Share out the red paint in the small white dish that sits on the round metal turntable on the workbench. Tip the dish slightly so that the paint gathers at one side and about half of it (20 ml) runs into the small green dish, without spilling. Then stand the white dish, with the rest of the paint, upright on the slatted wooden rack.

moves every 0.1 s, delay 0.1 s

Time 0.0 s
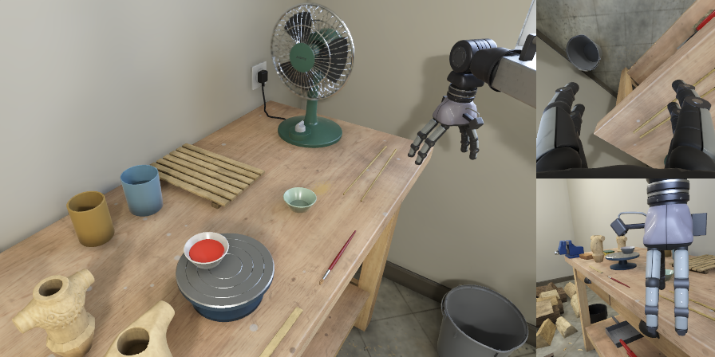C534 R608621459500600500402500482126t518426647i518574647m482574647r482426647e614559435

hold
R498500496
R495500490501498500500
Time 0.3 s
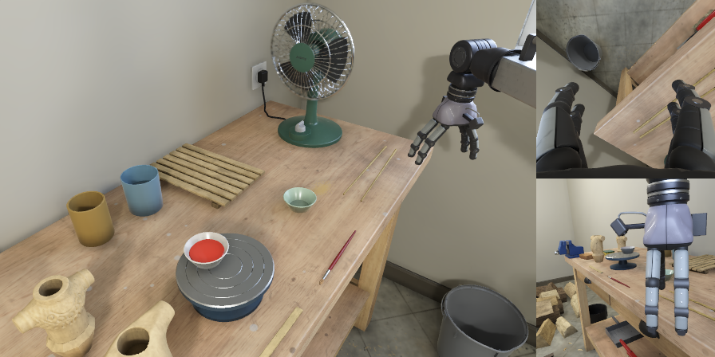C534 R608621459500600500402500482126t518426647i518574647m482574647r482426647e614559435

R490500479501497500500
R484500468502495501500
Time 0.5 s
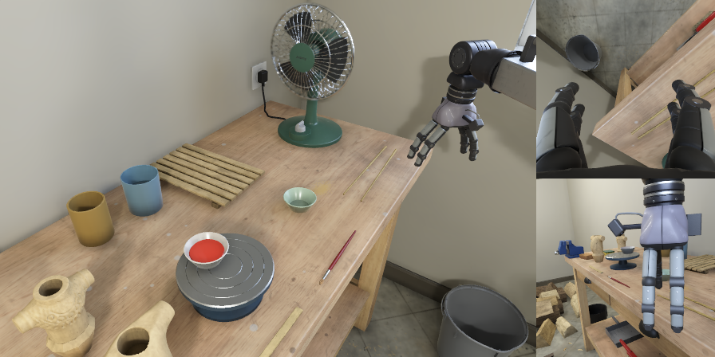C534 R607621457500600501402500480126t518426647i518574647m482574647r482426647e614559433

R478500458503494501500
R474500453503493501500
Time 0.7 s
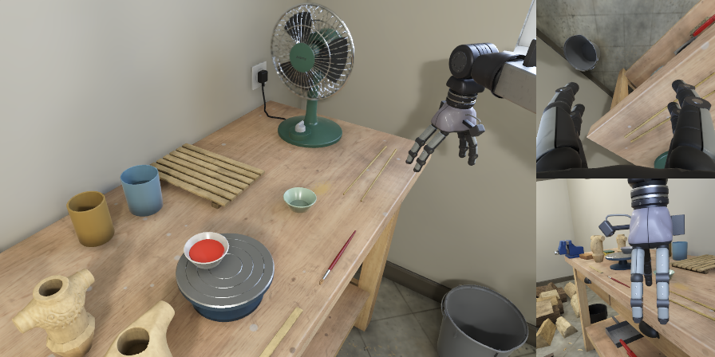C534 R603621449499600502403500476126t518426647i518574647m482574647r482426647e611559427

R472500453503492501500
R469500452503492501500
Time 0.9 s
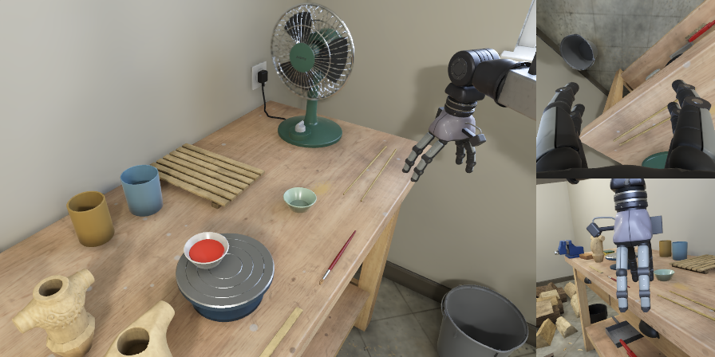C534 R598621440499600504404500472126t518426647i518574647m482574647r482426647e608559416

R468500452503492501500
R468499455503493501500
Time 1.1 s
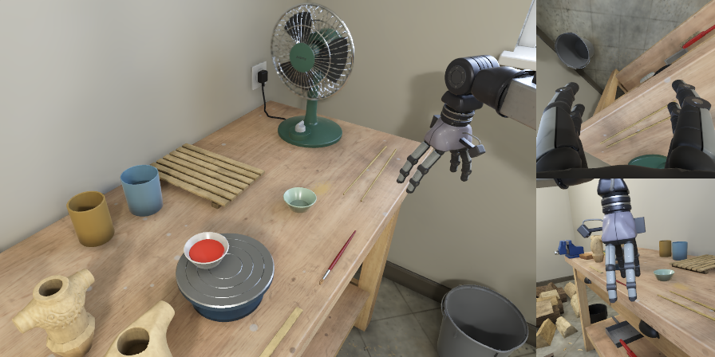C534 R591621430498600507406500466126t518426647i518574647m482574647r482426647e603559405

R467500456502492501500
R466499456502492502500
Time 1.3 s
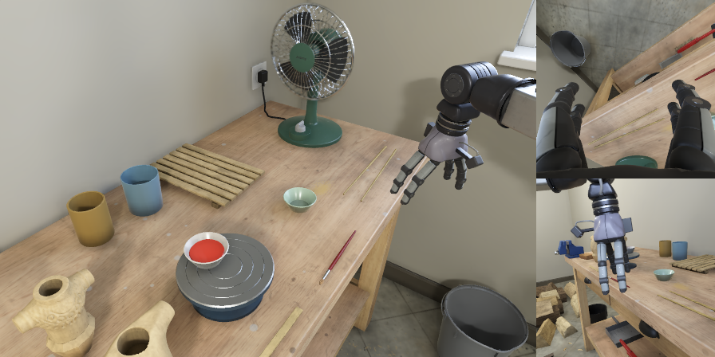C534 R584621421497600509408501461126t518426647i518574647m482574647r482426647e598559395

R465499457503492502500
R464499457503492502500
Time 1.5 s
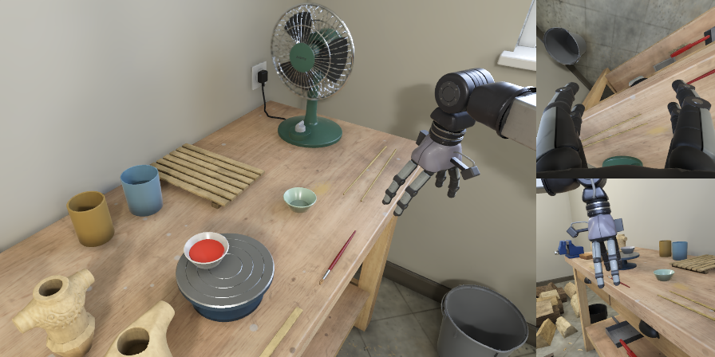C534 R578620412495599510410500456126t518426647i518574647m482574647r482426647e593559385

R462500457503492502500
R462500458502493502500
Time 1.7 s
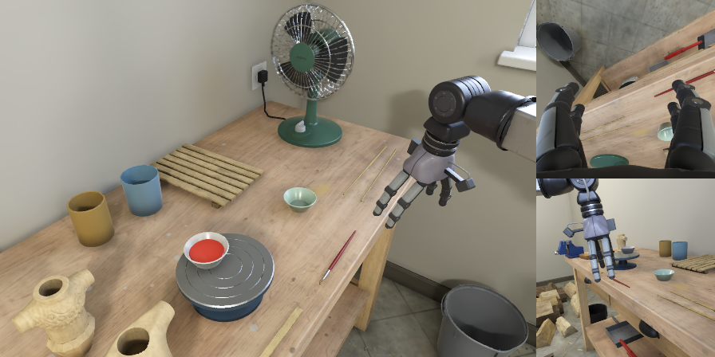C534 R570620403494599512413500451126t518426647i518574647m482574647r482426647e588559376

R462499459502493502500
R461498461502492502500
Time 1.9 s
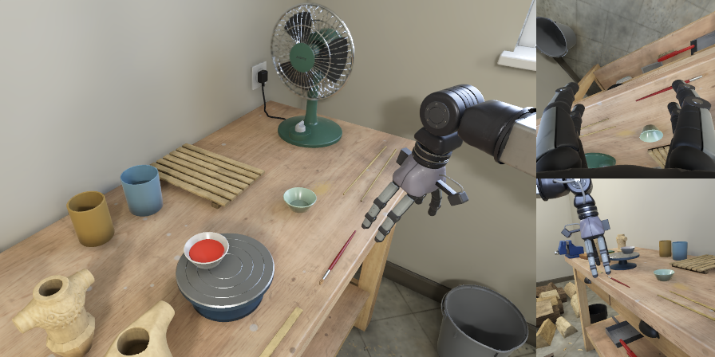C534 R562620394492599514416500446126t518426647i518574647m482574647r482426647e582560367

R460499461502492502500
R458499461503492502500
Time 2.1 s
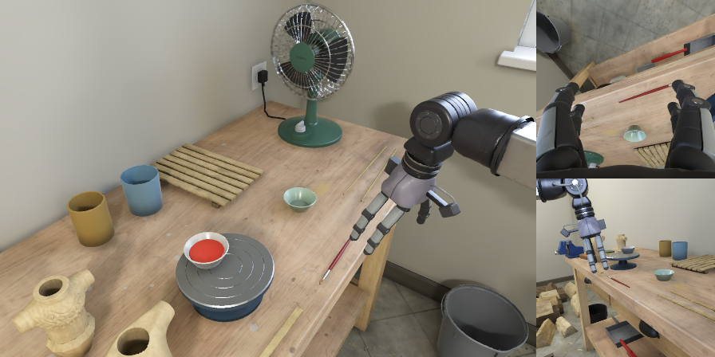C534 R554620386490598515419500442126t518426647i518574647m482574647r482426647e577559359

R459499464503492503500
R458499464502492503500
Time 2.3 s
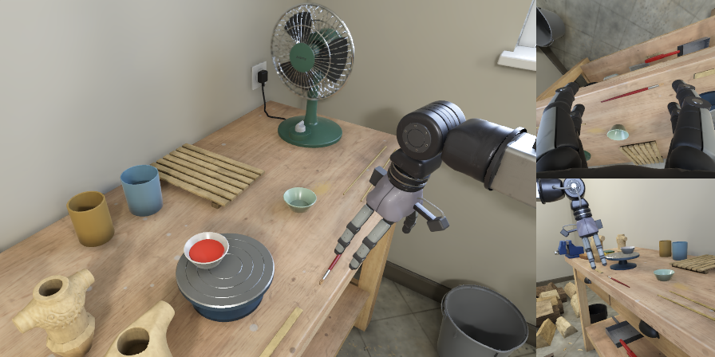C534 R545620378488598517422501437126t518426647i518574647m482574647r482426647e570559351

R456499465502492503500
R455498468502492502500
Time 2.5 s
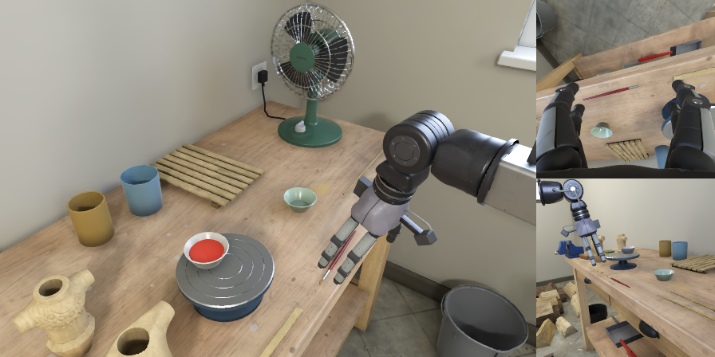C534 R536619371485597517426500433126t518426647i518574647m482574647r482426647e565560344

R453498469502492503500
R451498472502492503500
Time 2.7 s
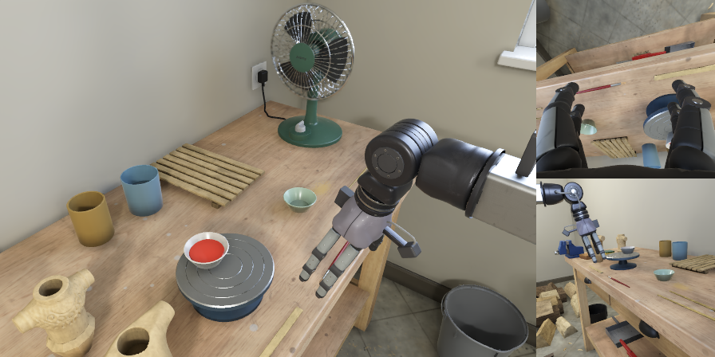C534 R527619364483597518430501429126t518426647i518574647m482574647r482426647e558559338

R450499477502493503500
R448498482502492503500
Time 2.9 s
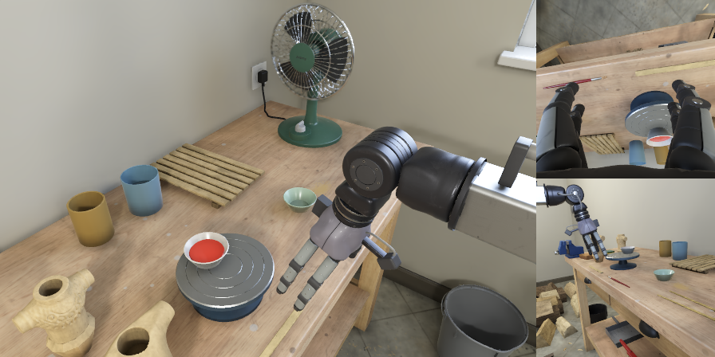C534 R517618359480596519434501425126t518426647i518574647m482574647r482426647e551559333

R452498491501493503500
R457498499501494502500
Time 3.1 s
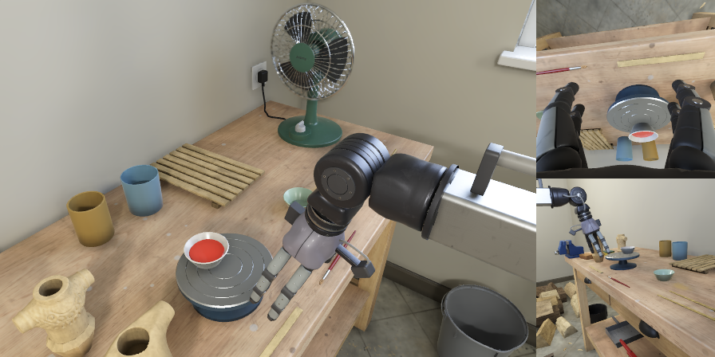C534 R506618356477596519438501422126t518426647i518574647m482574647r482426647e542559329

R466499505501495502500
R477499507
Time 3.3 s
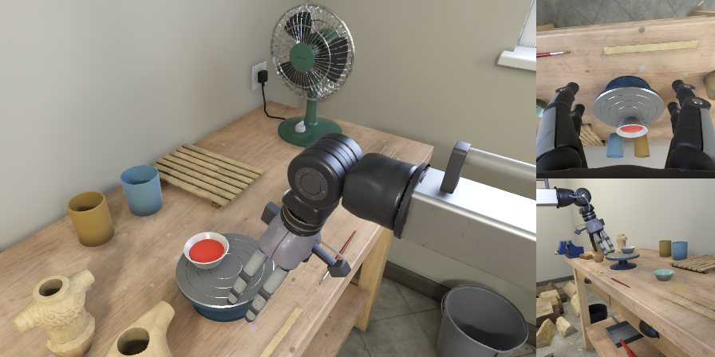C534 R498618356475595519441500419126t518426647i518574647m482574647r482426647e535559330

R489499505500498501500
hold
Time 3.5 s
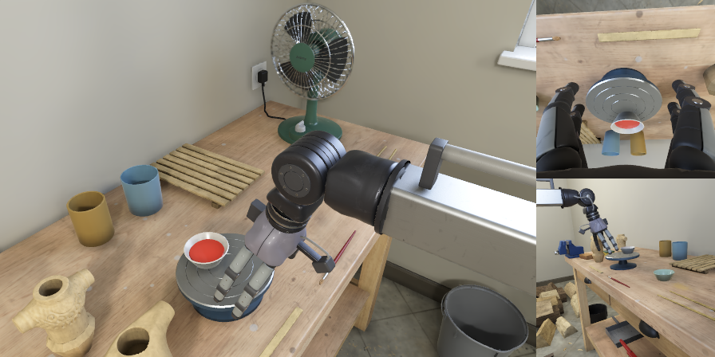C534 R494618357474595518442500419126t518426647i518574647m482574647r482426647e531559331

hold
hold
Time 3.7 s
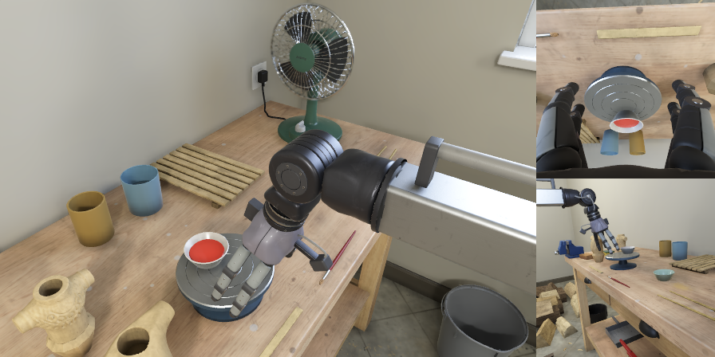C534 R493618357474595518443500418126t518426647i518574647m482574647r482426647e530559332

hold
R494500505t500503500i500497500m500497500r500503500
R486500510t500509500i500491500m500491500r500509500
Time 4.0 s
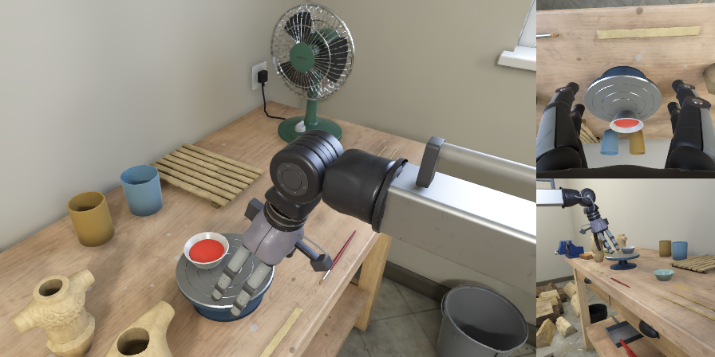C534 R493618357474595518443500418126t518426647i518574647m482574647r482426647e530559332

R477500516t500512500i500488500m500488500r500512500
R472500519t500510500i500489500m500489500r500511500
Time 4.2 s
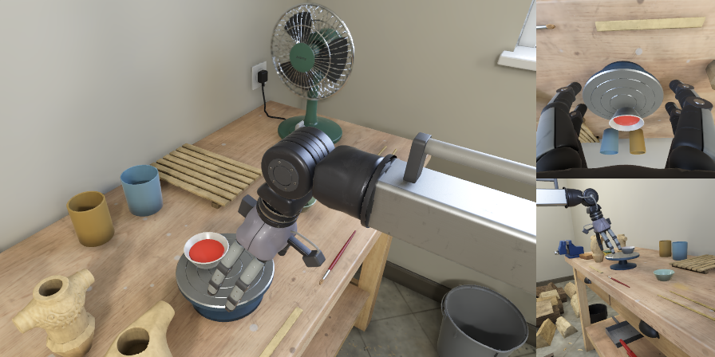C534 R490618360474595518443500418120t518432647i518568647m482568647r482432647e527559334

R469500521t500508500i500491500m500491500r500509500
R469500521t500506500i500496500m500496500r500504500
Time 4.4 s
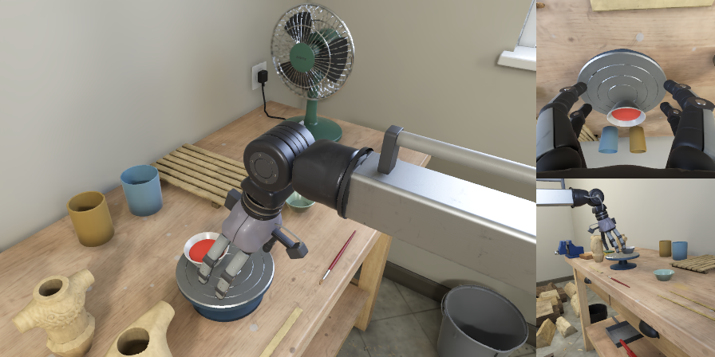C534 R484618364474595518443500418106t518439647i518561647m482561647r482439647e522559338

R471500520t500503500i500501500m500501500r500499500
R474500518t500503501i500486501m500486501r500514501
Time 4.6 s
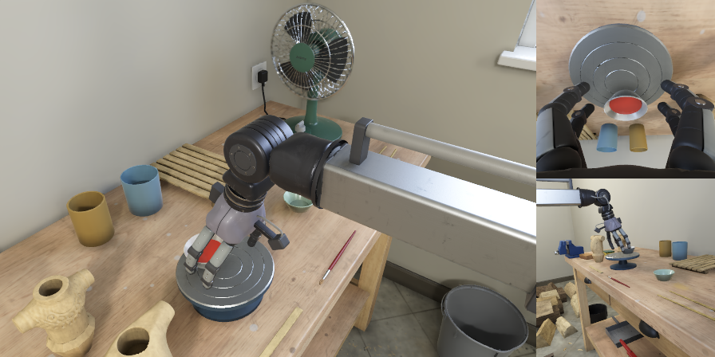C534 R478618368474595518443500418099t518443647i518558647m482558647r482442647e516559342

R481500514t500497500i500499500m500499500r500501500
R488500509t500499500i500498500m500498500r500502500
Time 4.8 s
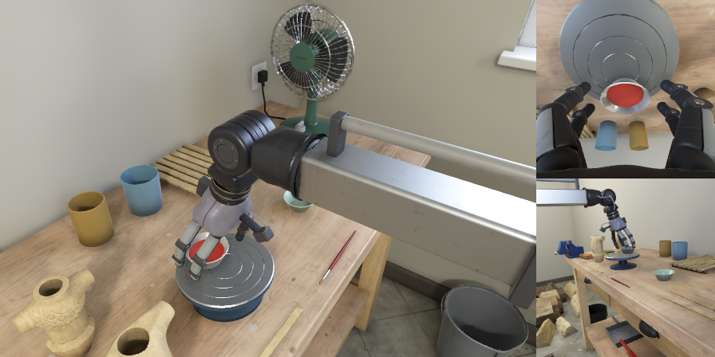C534 R472618372474595518443500418094t518444647i518553648m482553648r482447648e510559346

R495499504t500515499i500483499m500483499r500517499
R498499501t500502499i500502499m500502499r500498499
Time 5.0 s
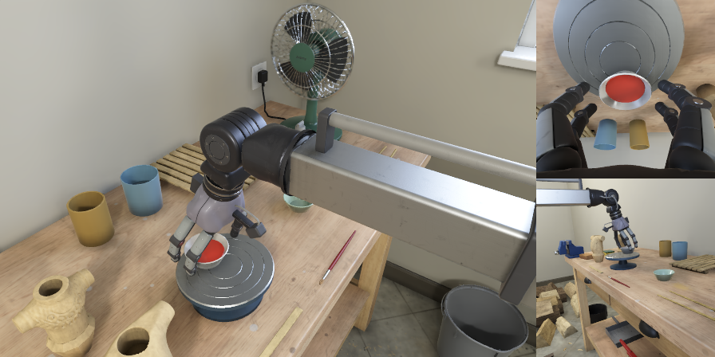C534 R470618373474595518443500418096t518442647i518554647m482554647r482446647e507559348

hold
R500500500
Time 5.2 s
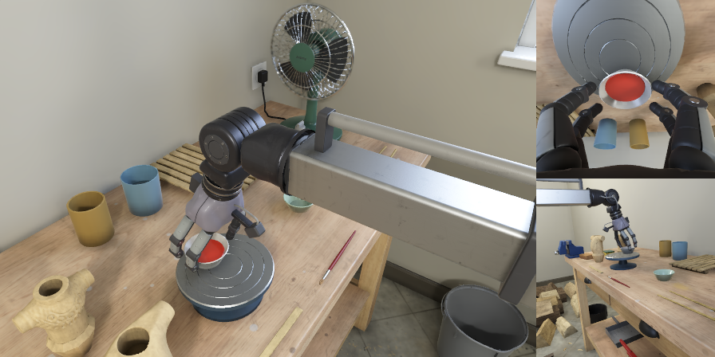C534 R470618374474595518443500418082t518449647i518547647m482547647r482453647e507559348

hold
hold
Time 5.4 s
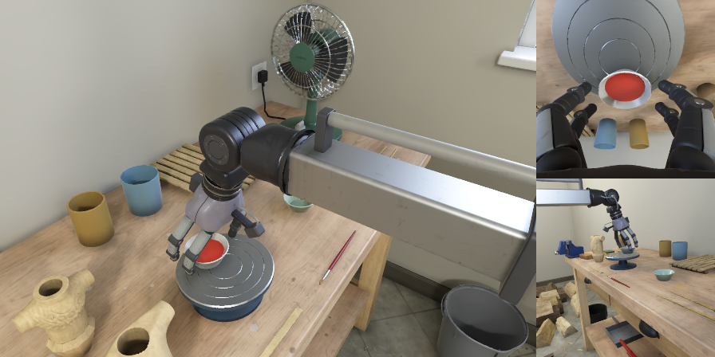C534 R470618374474595518443500418094t518445646i518555647m482555647r482445647e507559348

R500504500e501505499
R500510500i500501500m500501500r500499500e501511499
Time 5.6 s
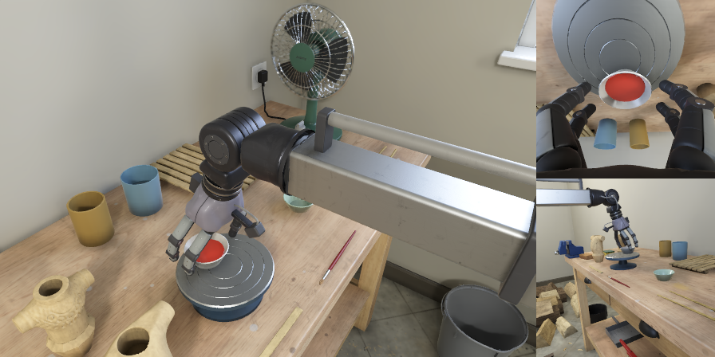C534 R470618374474595518443500418095t518444646i518555647m482555647r482445647e507559348

R500514500e501514499
R500510500e501510499
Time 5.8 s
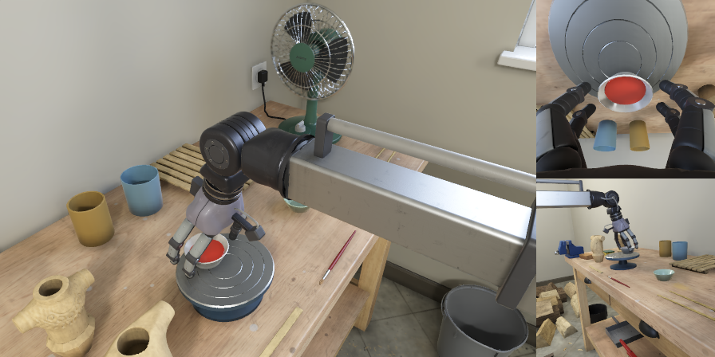C534 R470620374474595518443500418096t518444646i518556647m482556647r482444647e507561348

hold
hold
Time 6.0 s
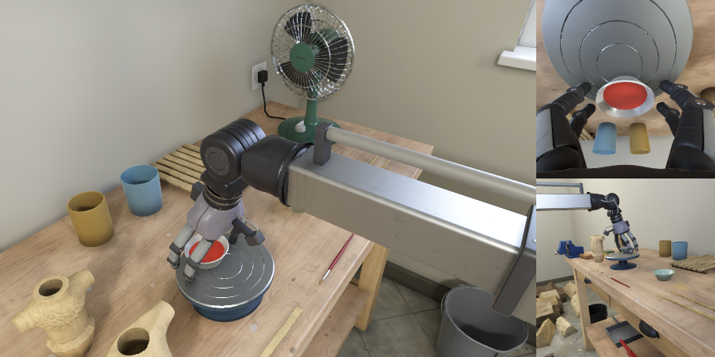C534 R470622374474595518443500418096t518444646i518556647m482556647r482444647e507564348

Rt500501500
Rt500507500i500494500m500494500r500506500
Rt500512500i500488500m500488500r500512500
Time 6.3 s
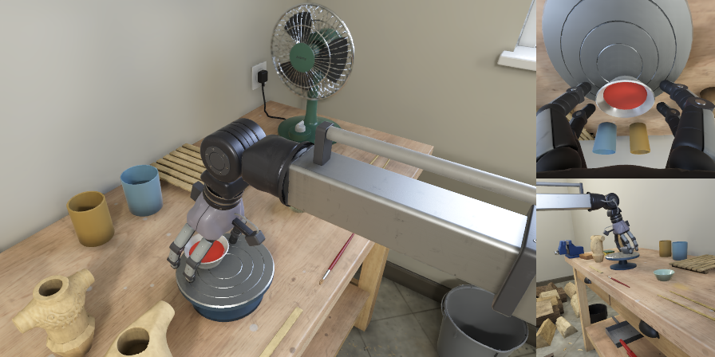C534 R470622374474595518443500418096t518445646i518556647m482556647r482444647e507564348

Rt500511500i500488500m500488500r500512500
Rt500507500i500488500m500488500r500512500
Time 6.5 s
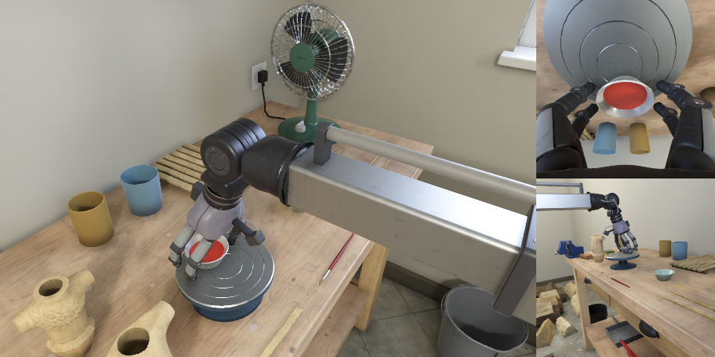C534 R470622374474595518443500418080t518453646i518549647m482549647r482451647e507564348

Rt500504500i500488500m500488500r500512500
Rt500503500i500488500m500488500r500512500
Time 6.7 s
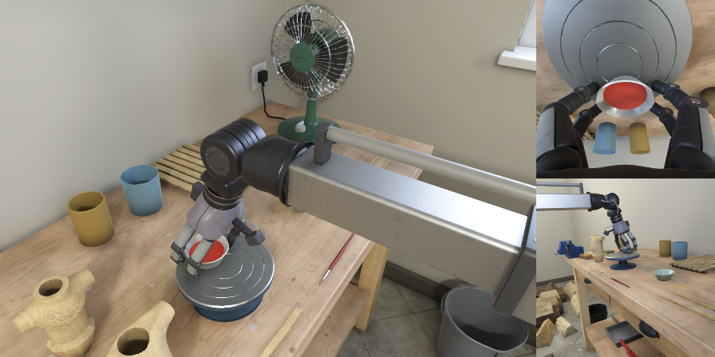C534 R470622374474595518443500418070t518457646i518542647m482542647r482458647e507564348

Rt500505500i500495500m500495500r500505500
Rt500509500i500495500m500501500r500499500
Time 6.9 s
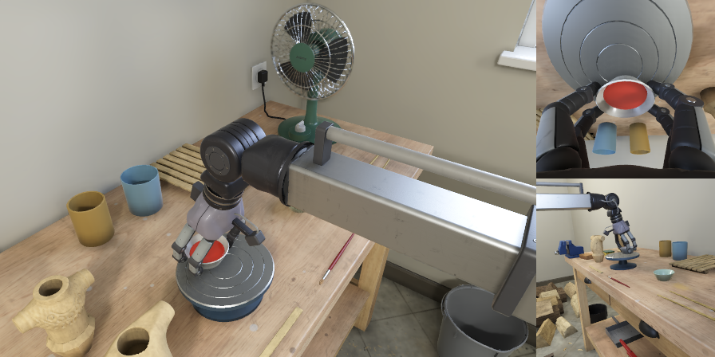C534 R470622374474595518443500418062t518458646i518536647m482537647r482462647e507564348

Rt500501500i500498499m500498499r500503499
Rt500502500i500492499m500492499r500509499
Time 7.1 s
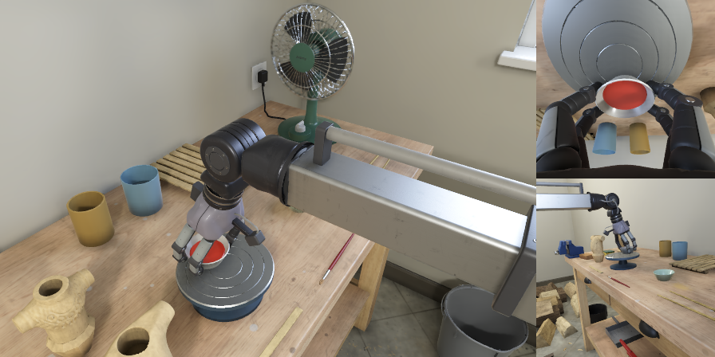C534 R470622374474595518443500418057t518463646i518535647m482538647r482462647e507564348

Rt500502499i500489498m500487498r500512498
Rt500504500i500490499m500490499
